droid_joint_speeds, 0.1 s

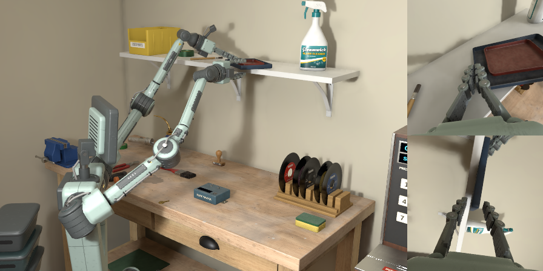R joints 118 -20 -45 36 -124 43 -73, 657 324 539, 67 74 1, 0 -1 100, 40. L joints 140 40 -75 37 -113 84 2, 648 524 553, 88 20 -42, 22 -97 0, 2. Torso joints 274. Camera 367 -1610 824, 7 96 -28, 100 -7 0

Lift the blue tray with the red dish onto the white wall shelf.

[-0.22, 0.42, -0.13, 0.95, -0.23, 0.34, 0.53, 0.65, 0.00, 0.02, -0.03, 0.08, -0.05, 0.01, 0.10, 1.00, 0.000]
